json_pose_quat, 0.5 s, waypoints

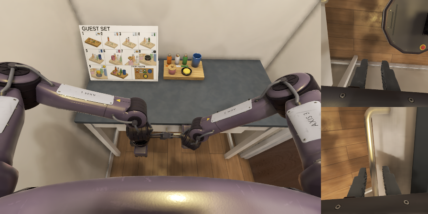R 436 -130 724, 48 -2 -88, 88 -2 48, 28. L 323 73 827, 0 0 -100, -100 2 0, 24. Base. Head 0 57. Camera 125 0 1489, 54 0 -84, 0 -100 0
{"right": {"position": [0.436, -0.130, 0.724], "rotation": [0.182, 0.693, 0.677, 0.170], "gripper": 0.028}, "left": {"position": [0.323, 0.073, 0.827], "rotation": [0.001, 0.698, -0.716, 0.000], "gripper": 0.024}, "base": [0.000, 0.000, 0.000], "head": [0.002, 1.001]}

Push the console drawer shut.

{"right": {"position": [0.415, -0.128, 0.757]}, "left": {"rotation": [0.002, 0.698, -0.716, -0.001], "gripper": 0.061}, "head": [0.003, 1.000]}
